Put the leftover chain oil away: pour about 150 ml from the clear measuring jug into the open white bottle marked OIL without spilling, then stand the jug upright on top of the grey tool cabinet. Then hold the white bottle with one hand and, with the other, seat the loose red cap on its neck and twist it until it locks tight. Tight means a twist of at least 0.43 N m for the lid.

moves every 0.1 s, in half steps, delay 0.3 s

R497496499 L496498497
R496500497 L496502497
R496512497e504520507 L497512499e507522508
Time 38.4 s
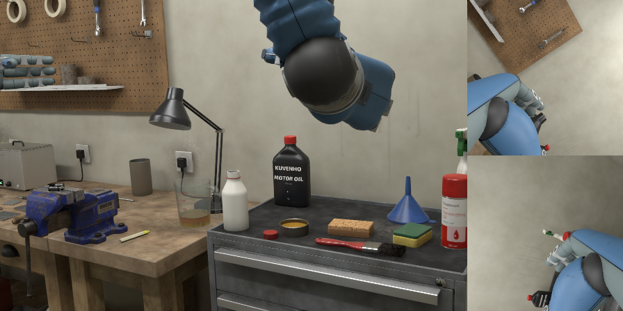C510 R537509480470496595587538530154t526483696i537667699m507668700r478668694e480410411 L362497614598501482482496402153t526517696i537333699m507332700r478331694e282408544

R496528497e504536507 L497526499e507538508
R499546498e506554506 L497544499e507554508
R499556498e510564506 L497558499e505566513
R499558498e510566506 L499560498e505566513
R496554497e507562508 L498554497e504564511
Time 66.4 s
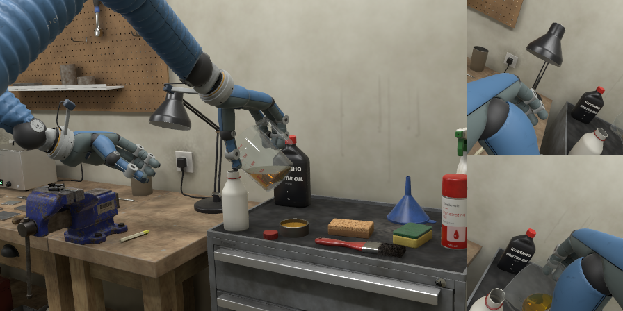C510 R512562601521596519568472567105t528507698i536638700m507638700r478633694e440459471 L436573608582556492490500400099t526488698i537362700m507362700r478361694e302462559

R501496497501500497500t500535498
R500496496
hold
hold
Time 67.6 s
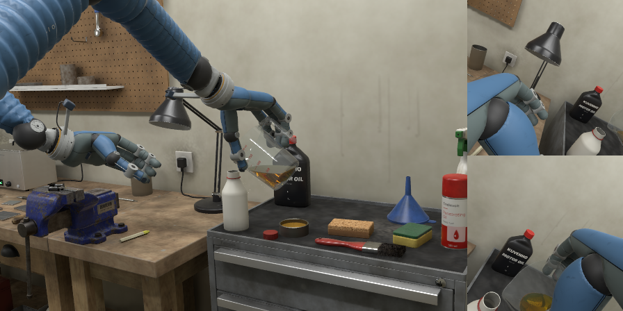C510 R514563602525595518567470568105t527507698i536638700m507638700r478633694e438461473 L436573608583556491490500401099t526488698i537362700m507362700r478361694e302462559

hold
hold
hold
hold
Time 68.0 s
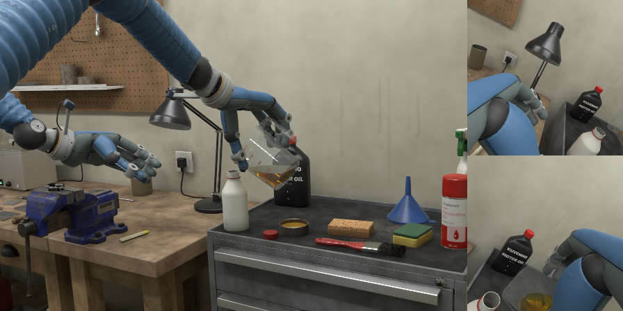C510 R514563602525595518567470568105t526507698i536638700m507638700r478633694e438461473 L436573608583556491490500401099t526488698i537362700m507362700r478361694e302462559

hold
hold
R495496496500500496500
R494496497499502494500
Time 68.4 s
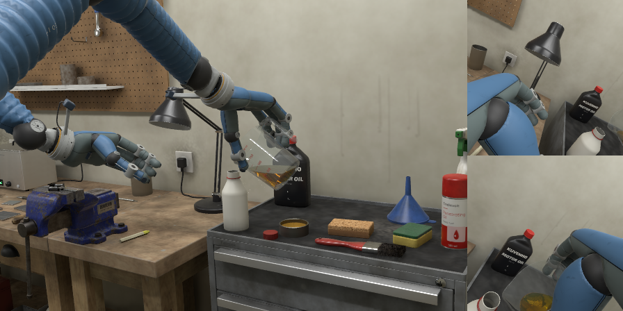C510 R514563602525595518567470568105t526507698i536638700m507638700r478633694e438461473 L436573608583556491490500401099t526488698i537362700m507362700r478361694e302462559

R488498500496502489500
R484500504494502485500
R484502504491502484500
R484502504491502484500
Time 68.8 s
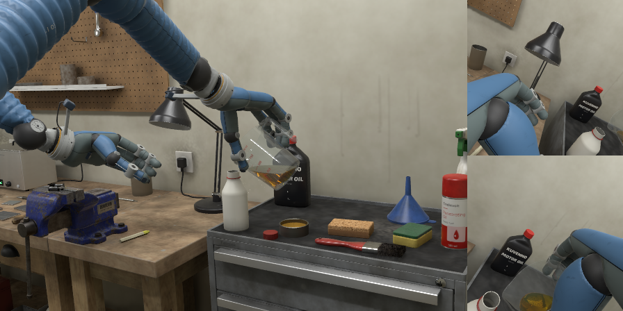C510 R514563602527595517567469567105t526507698i536638700m507638700r478633694e435461474 L436573608583556491490500401099t526488698i537362700m507362700r478361694e302462559

R488500502492500486500
R491498500494500490500e510532517
R495494498494500490500e523530512
R495492498495500491500
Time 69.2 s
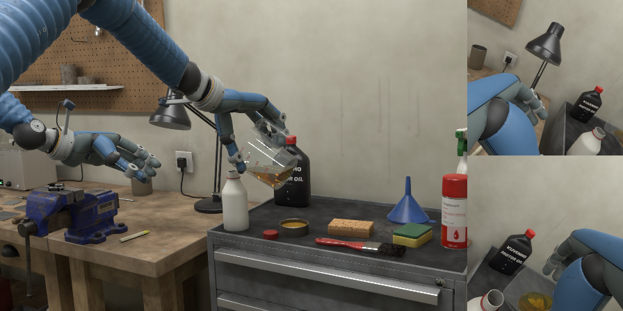C510 R512564604535593513565466568105t526507698i537638700m507638700r478633694e430464478 L436573608583556491490500401099t526488698i537362700m507362700r478361694e302462559

R495492498495498491500e525528509
R495492498496498493500e525528509
R495490498e527526508
R496490497498500497500e527528508
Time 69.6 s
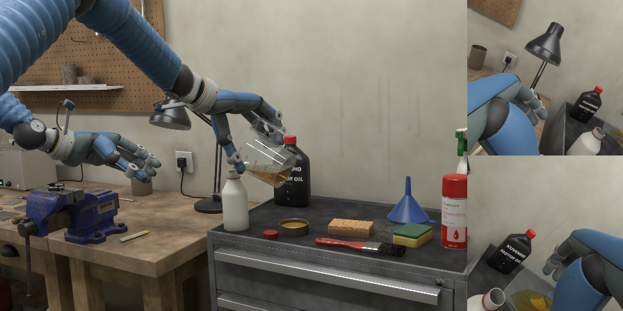C510 R511564604540591509563465569105t526507698i537638700m507638700r478633694e430465478 L436573608583556491490500401099t526488698i537362700m507362700r478361694e302462559

Re525526509
R497494495498500497500
hold
R496494497t502534498
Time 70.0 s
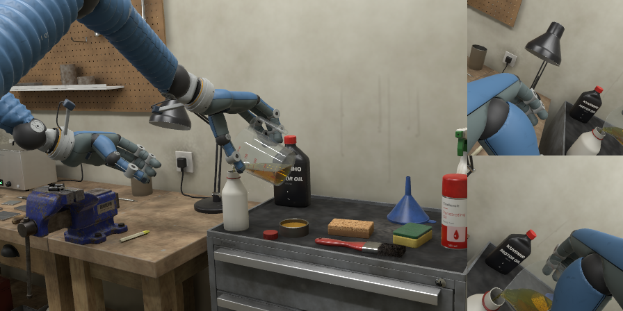C510 R511563605543590508562464570105t526507698i537638700m507638700r478633694e432466478 L436573608583556491490500401099t526488698i537362700m507362700r478361694e302462559

hold
R498492497499500498500
hold
R498492497498500497500
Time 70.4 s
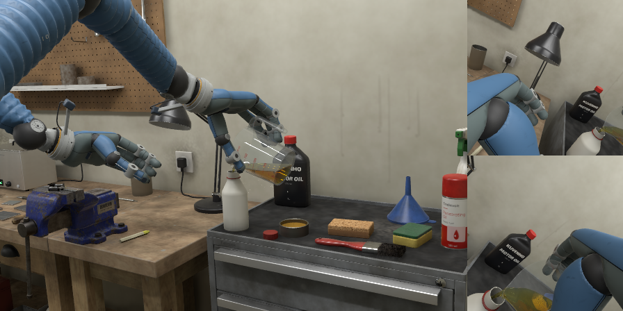C510 R510563605544590507562464570105t526507698i537638700m507638700r478633694e431466478 L436573608583556491490500401099t526488698i537362700m507362700r478361694e302462559

hold
hold
hold
R497494495499498498500
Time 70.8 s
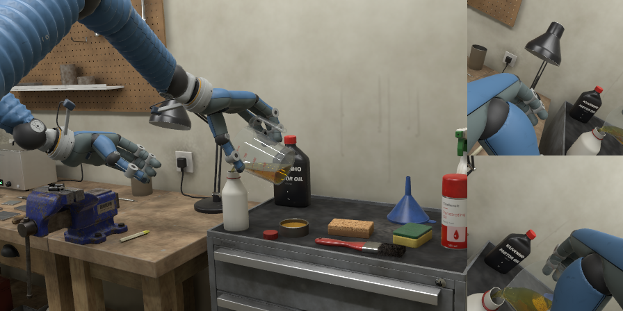C510 R510563605545589507561464570105t527507698i537638700m507638700r478633694e431466479 L436573608583556491490500401099t526488698i537362700m507362700r478361694e302462559

R497494495498498497500
hold
hold
R498494497
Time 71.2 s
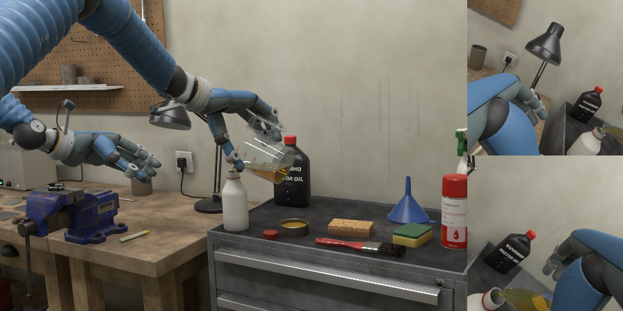C510 R510563605545589506561464571105t527507698i537638700m507638700r478633694e431466479 L436573608583556491490500401099t526488698i537362700m507362700r478361694e302462559

R498494497499500498500e519528510
R498494497498500497500e524530510
R498494497e527530508
Re529528507
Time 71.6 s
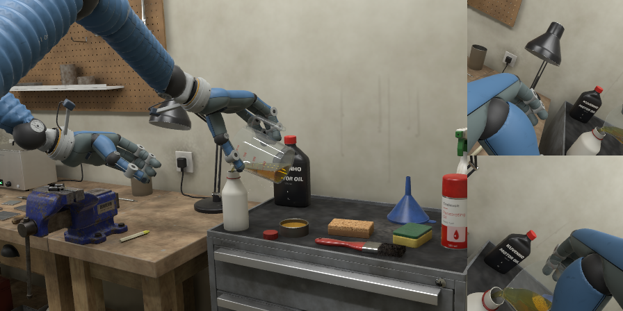C510 R510563605546589506560464571105t527507698i537638700m507638700r478633694e430466479 L436573608583556491490500401099t526488698i537362700m507362700r478361694e302462559

R498494497499500498500
hold
R497494495499500498500
hold
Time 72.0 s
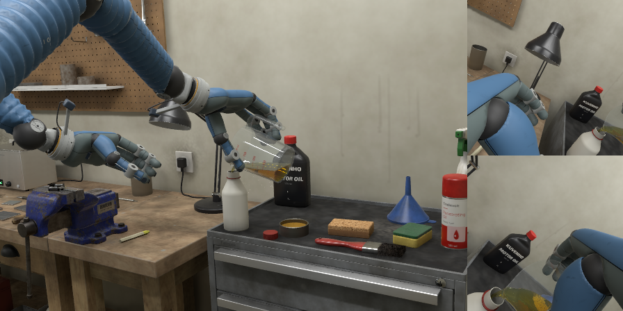C510 R510562605547588505560464571105t527507698i537638700m507638700r478633694e433467478 L436573608583556491490500401099t526488698i537362700m507362700r478361694e302462559

R498494497498500497500
R498494497
hold
R498494497500500496500
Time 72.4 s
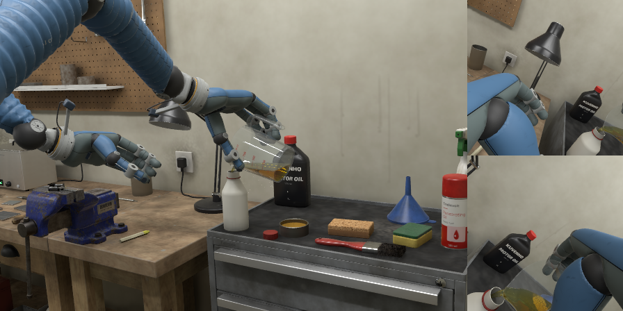C510 R510562605548588505560464571105t527507698i537638700m507638700r478633694e432467479 L436573608583556491490500401099t526488698i537362700m507362700r478361694e302462559

R498494497
hold
R495494496499500498500
Rt500535498
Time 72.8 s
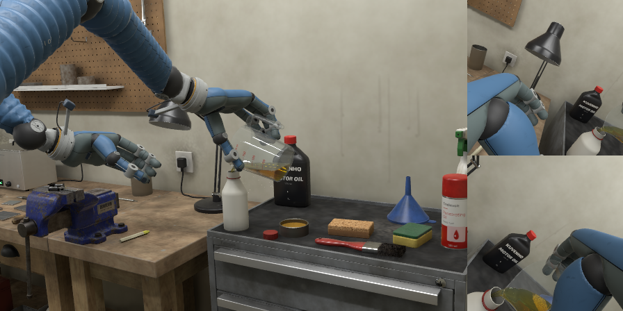C510 R510562605549587504560464572105t527507698i537638700m507638700r478633694e432467479 L436573608583556491490500401099t526488698i537362700m507362700r478361694e302462559

R498494497498500497500
hold
R498494497498500497500
hold
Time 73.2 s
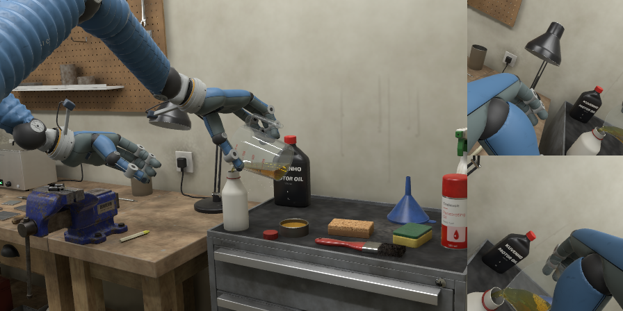C510 R509562605550587504559463572105t526507698i537638700m507638700r478633694e431467479 L436573608583556491490500401099t526488698i537362700m507362700r478361694e302462559

R498492497
R498492497499500498500
hold
hold
